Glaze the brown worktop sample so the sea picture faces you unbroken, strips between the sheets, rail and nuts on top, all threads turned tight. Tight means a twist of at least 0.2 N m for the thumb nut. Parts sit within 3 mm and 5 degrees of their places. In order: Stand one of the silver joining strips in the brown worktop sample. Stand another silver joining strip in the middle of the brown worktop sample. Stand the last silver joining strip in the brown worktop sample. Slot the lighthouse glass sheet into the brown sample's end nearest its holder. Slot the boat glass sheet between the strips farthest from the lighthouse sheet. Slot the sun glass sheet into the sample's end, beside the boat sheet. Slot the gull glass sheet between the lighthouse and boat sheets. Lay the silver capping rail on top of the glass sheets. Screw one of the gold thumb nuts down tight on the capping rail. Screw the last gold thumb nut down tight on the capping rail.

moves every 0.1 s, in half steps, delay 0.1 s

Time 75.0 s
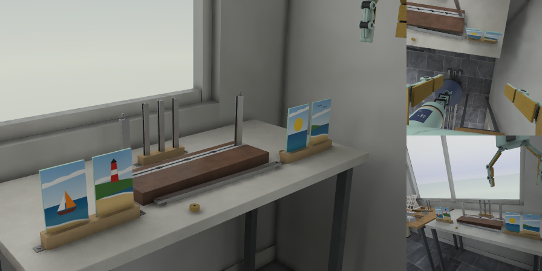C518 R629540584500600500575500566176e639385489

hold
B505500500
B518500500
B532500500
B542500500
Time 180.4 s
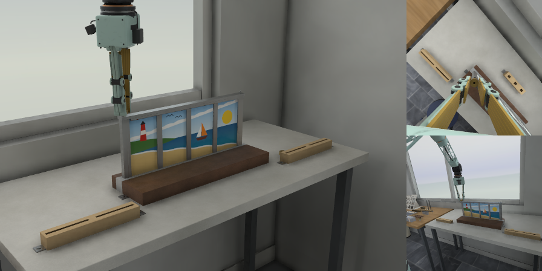C518 R448582559500600500524500597026e528429506

R500502500500580500500
R500502500500580500500
R500502500499580499500
R500502500500580500500
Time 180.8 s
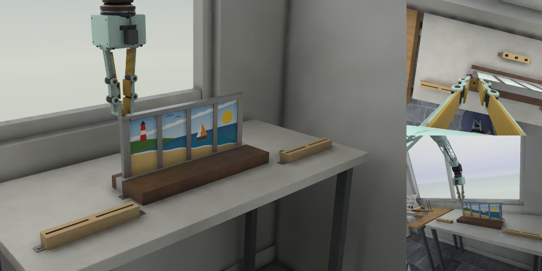C518 R448582559500600500575500566026e528429506

R500502500500580500500
R500502500501580499500
R500502500500580500500
R500502500500578500500
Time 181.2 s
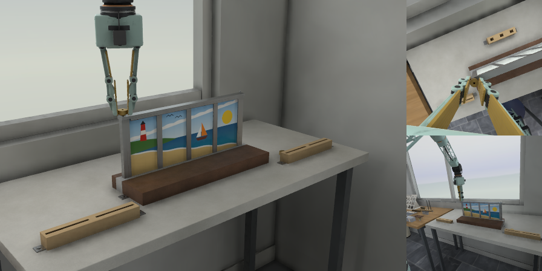C518 R448582559500600500599500512026e528429506

R500502500500580500500
R500502500500580500500
R500500500500580500500
R500500500500580500500
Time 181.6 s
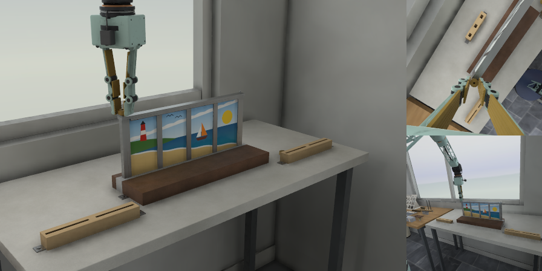C518 R448582559500600500589500454026e528429506

R500500500500580500500
R500500500500580500500
R500500500500580500500
R500500500500578500500
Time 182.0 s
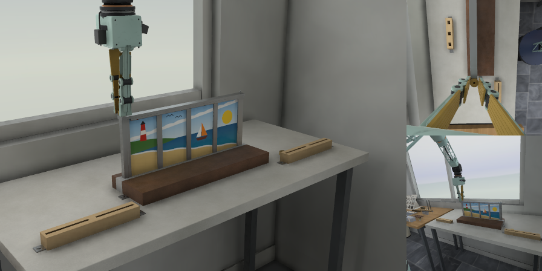C518 R448582559500600500547500412026e528429506

R500500500500578500500
R500500500500578500500
R500500500500566500500
R500500500500548500511
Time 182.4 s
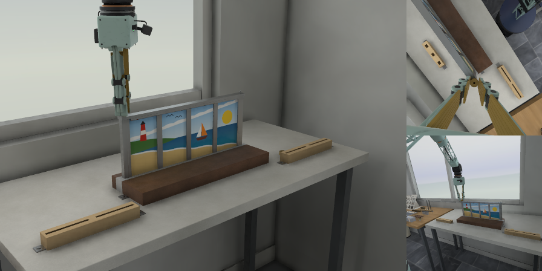C518 R448582559500600500489500401026e528430506

R500500500500526500500
R500500500500506500500
R499500501500482500500
R500500500500462500500
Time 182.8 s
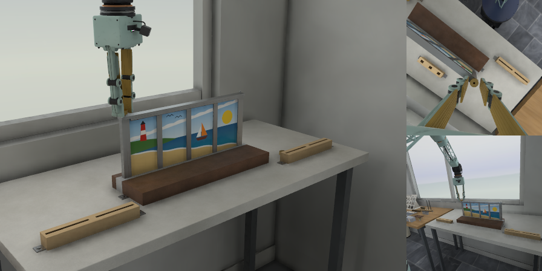C518 R448582559500600500467500406037e528430506

R500500500500442500500
R500500500500426500500
R500500500500420500500
R500502500500418500500
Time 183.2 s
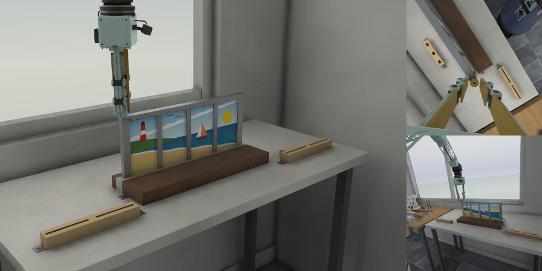C518 R448582559500600500507500400037e528430506

R500500500500420500500
R500500500500420500500
R500500500499420501500
R500500500499420501500
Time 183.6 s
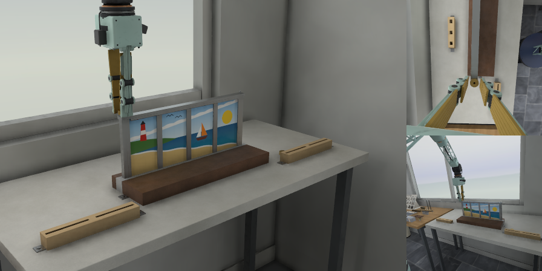C518 R448582559500600500563500422037e528430506

R500500500500420500500
R500500500500418500500
R500500500500418500500
R501500501500420500500
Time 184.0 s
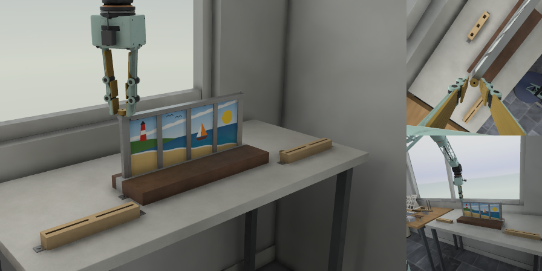C518 R448582559500600500596500473037e528429506

R500500500500420500500
R500500500500420500500
R500500500500420500500
R500500500500420500500
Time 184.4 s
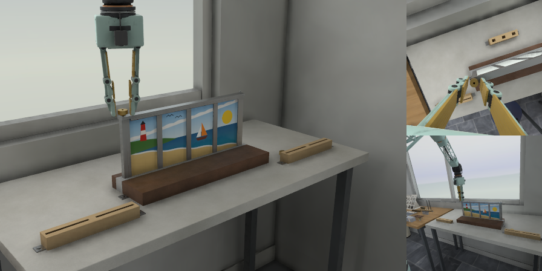C518 R448582559500600500594500533037e528429506

R500500500500420500500
R500500500500420500500
R500500500500420500500
R500500500500420500500
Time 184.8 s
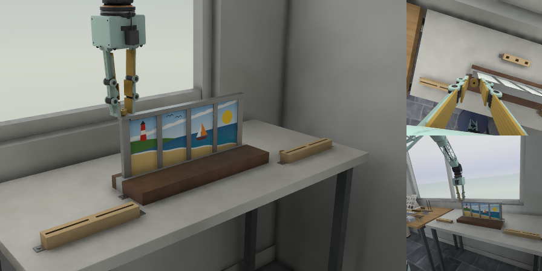C518 R448582559500600500559500581037e528429506

R500500500500420500500
R500500500500420500500
R500500500500420500500
R499500501500418500500
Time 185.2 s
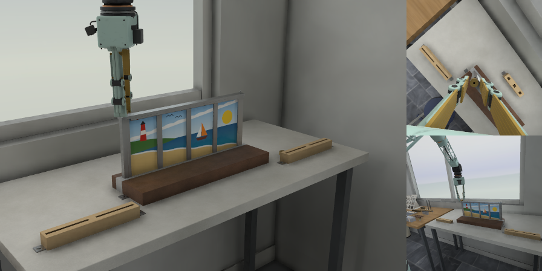C518 R448582559500600500503500600037e528429506

R500500500500418500500
R500500500500420500500
R500500500500420500500
R500500500500420500500
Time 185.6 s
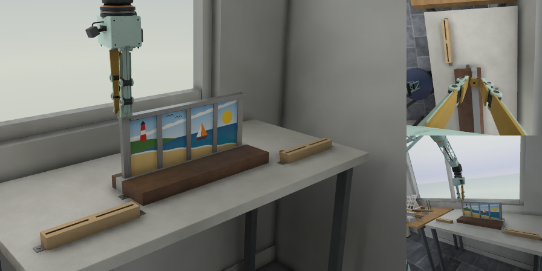C518 R448582559500600500444500583037e528430506

R500500500500420500500
R500500500500420500500
R500500500500420500500
R500500500500422500500
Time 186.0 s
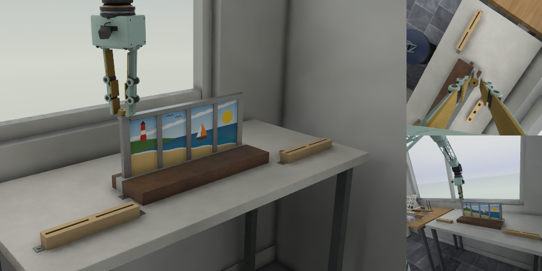C518 R448582559500600500407500536037e528430506

R500500500500434500500
R500500500500452500484
R500500500500474500500
hold
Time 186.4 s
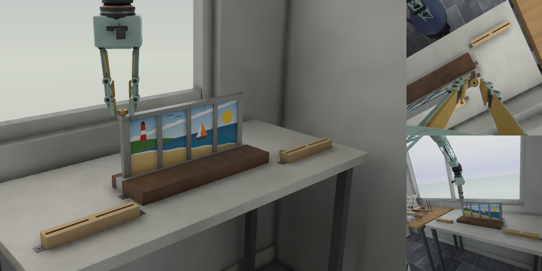C518 R448582559500600500401500488037e528430506

hold
hold
hold
hold
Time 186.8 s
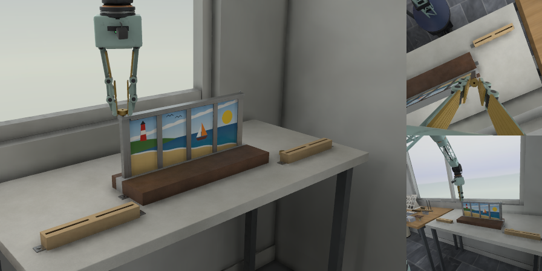C518 R448582559500600500401500485026e528429506

R500500500500518500500
R500500500500540500500
R500500500500560500500
R500500500500574500500
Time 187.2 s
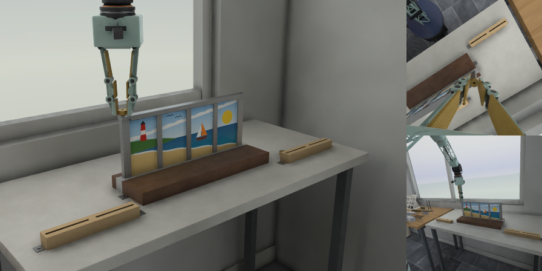C518 R448582559500600500400500505026e528429506

R500500500500580500500
R500500500500580500500
R500500500500580500500
R500500500500580500500
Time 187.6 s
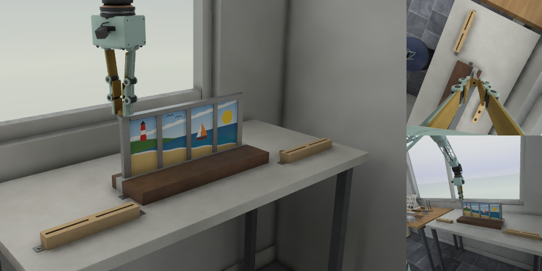C518 R448582559500600500420500560026e528430506

R500498500500580500500
R500498500500580500500
R500498500500580500500
R500498500500582500500
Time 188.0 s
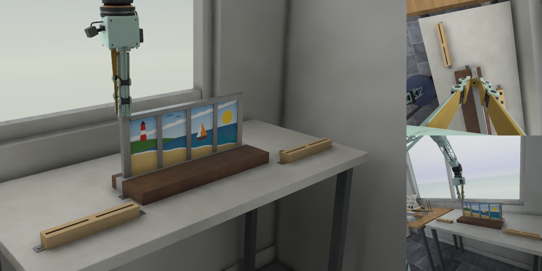C518 R448582559500600500468500595026e528430506

R499498501500582500500
R499498501500580500500
R499498501500580500500
R499498501500580500500
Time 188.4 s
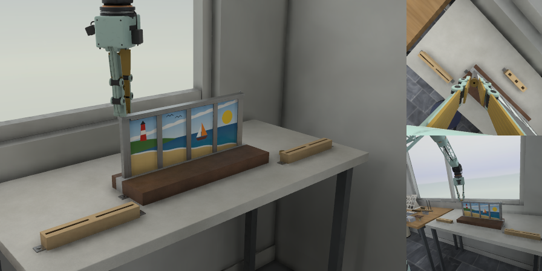C518 R448582559500600500528500596026e528430506

R499498501500580500500
R499498501501580501500
R499498501501580501500
R499498501500580500500
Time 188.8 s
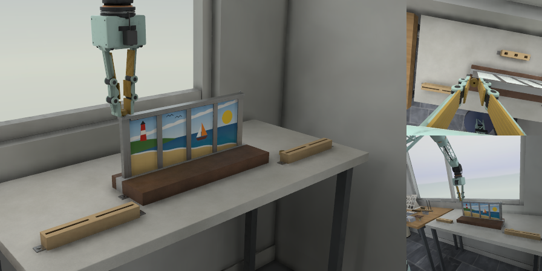C518 R448582559500600500578500563026e528430506

R499498501500582500500
R499498501500582500500
R499498501503580500500
R499498501500580500500
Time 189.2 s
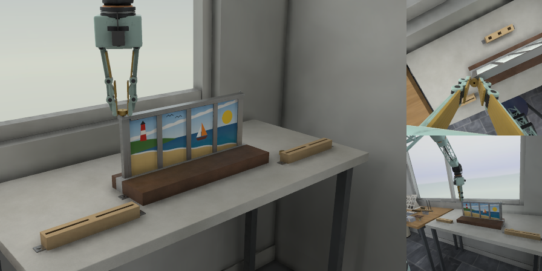C518 R448582559500600500600500506026e528430506

R499498501500580500500
R500498503500580500500
R500498500500580500500
R500498500500580500500
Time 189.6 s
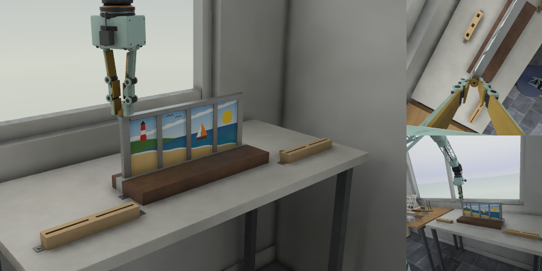C518 R448582559500600500586500449026e528430506

R500498500500582500500
R501498501501582499500
R501498501500580500500
R500498500500580500500
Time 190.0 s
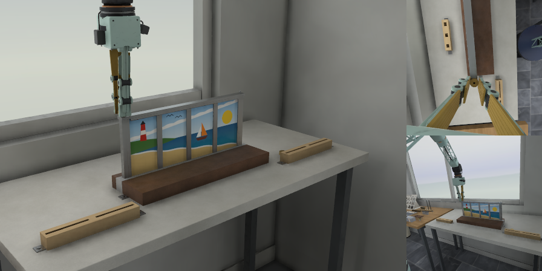C518 R448582559501600500541500409026e528430506

R500498500500580500500
R500498500501578499500
R500498500500566500500
R500498500500548500511
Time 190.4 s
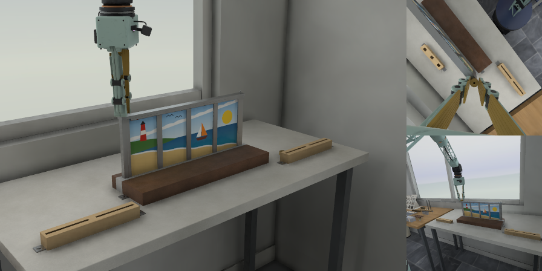C518 R448582559501600500483500401026e528430506

R500498500500526500500
R500500500500506500500
R501500501500482500500
R500502500500462500500
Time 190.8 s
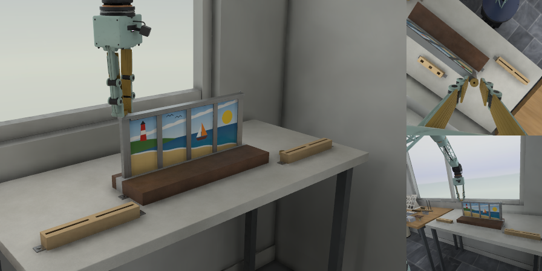C518 R448582559500600500469500405037e528430506

R500500500500442500500
R500500500500426500500
R500500500500418500500
R500500500500418500500
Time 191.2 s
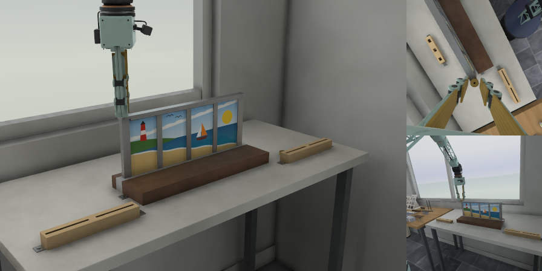C518 R448582559500600500515500401037e528430506

R500500500500420500500
R500500500500420500500
R500500500499420501500
R500500500499420501500
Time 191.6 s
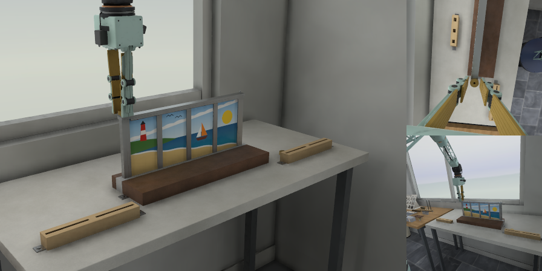C518 R448582559500600500569500428037e528430506

R500500500500420500500
R500500500500420500500
R500500500500418500500
R500500500500420500500
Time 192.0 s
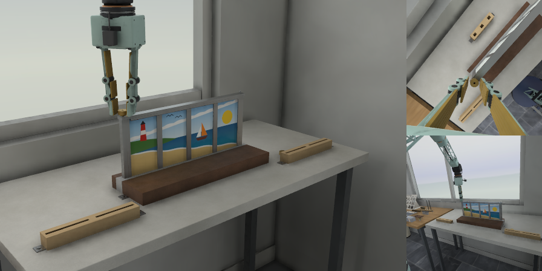C518 R448582559500600500598500480037e528430506

R500500500500420500500
R500500500500420500500
R500500500500420500500
R500500500500418500500
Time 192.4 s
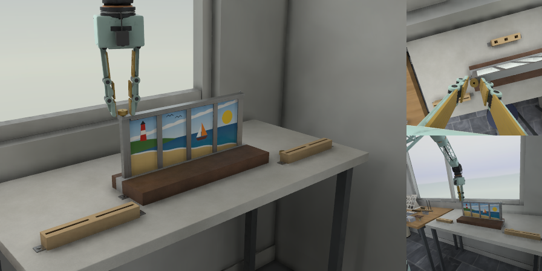C518 R448582559500600500592500539037e528430506

R500500500500418500500
R500500500500420500500
R500500500500420500500
R500500500500420500500
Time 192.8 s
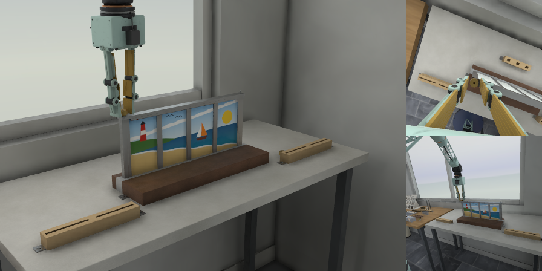C518 R448582559500600500552500585037e528430506

R500500500500420500500
R500500500500420500500
R500500500500420500500
R500500500500420500500
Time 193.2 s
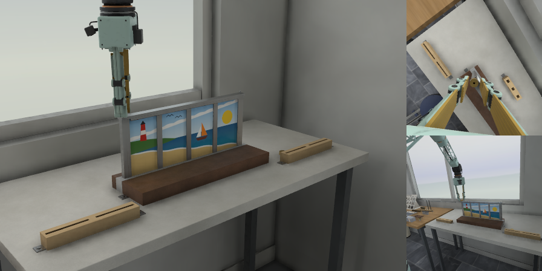C518 R448582559500600500494500600037e528430506

R500500500500420500500
R500500500500420500500
R500500500500418500500
R500500500500418500500
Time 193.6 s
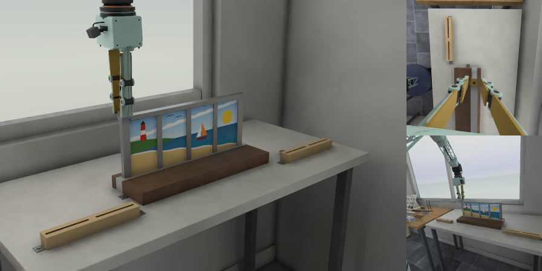C518 R448582559500600500438500579037e528430506

R500500500500420500500
R500500500500420500500
R500500500500420500500
R500500500500422500500
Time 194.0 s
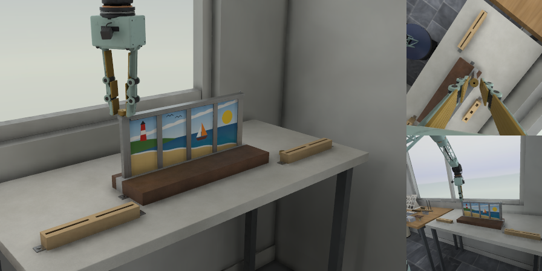C518 R448582559500600500404500529037e528430506

R500500500500434500500
R500500500500452500484
R500500500500474500500
hold
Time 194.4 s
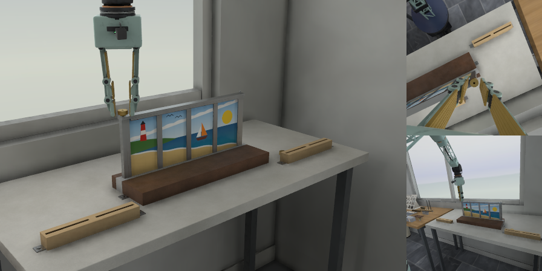C518 R448582559500600500401500486036e528430506

hold
hold
hold
hold
R500500500500520500500
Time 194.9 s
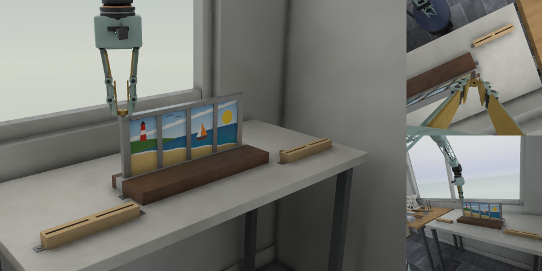C518 R448583559500600500401500484026e528430506

R500500500500540500500
R500500500500560500500
R500500500500574500500
R500500500500580500500
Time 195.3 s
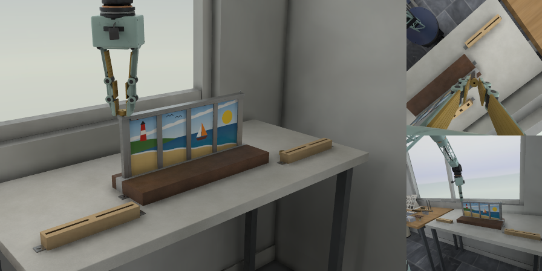C518 R448583559500600500402500519026e528430506

R500500500500580500500
R500498500500580500500
R500498500500580500500
R500498500500580500500
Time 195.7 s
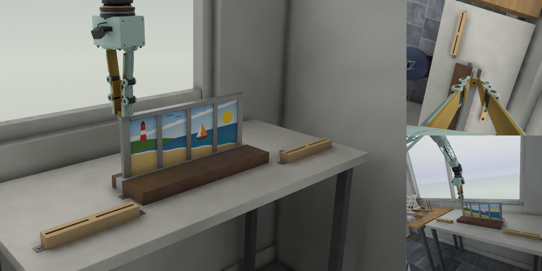C518 R448583559500600500430500571026e528430506

R500498500500580500500
R500498500500580500500
R500498500500580500500
R500498500500582500500
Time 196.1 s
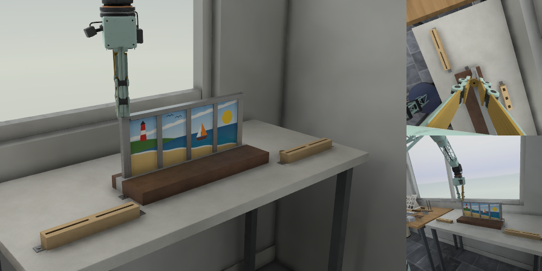C518 R448583559500600500483500598026e528430506

R500498500500582500500
R500498500500580500500
R499498501500580500500
R499498501500580500500
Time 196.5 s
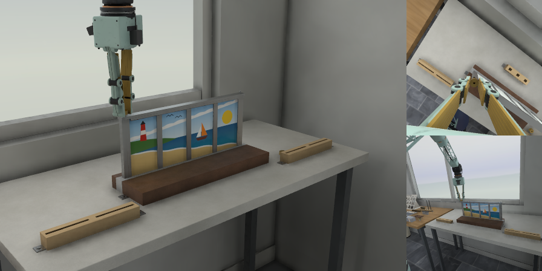C518 R448583559500600500543500591026e528430506

R499498501500580500500
R500498500500580500500
R500498500501580499500
R500498500501580499500
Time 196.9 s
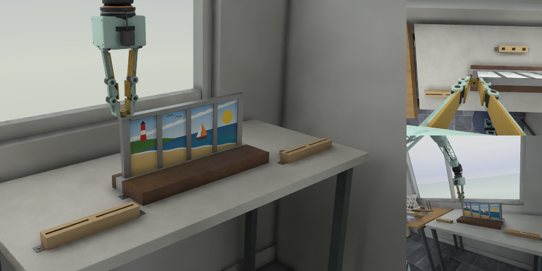C518 R448583559500600499586500550026e528430506

R499498501500582500500
R499498501501582501500
R500498500500580500500
R500498500500580500500
